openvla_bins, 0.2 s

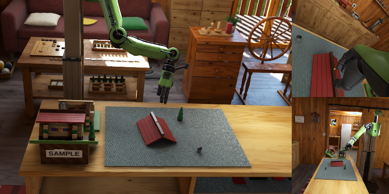R 93 12 1781, -14 89 44, -26 39 -88, 26, tips 15 26 124, 23 68 125, 6 67 125, -10 40 66. Base. Camera 1036, 8 -87 -49

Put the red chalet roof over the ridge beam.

127 128 113 118 170 138 70 128 128 128 128 128 128 128 128 128 128 128 128 128 128 128
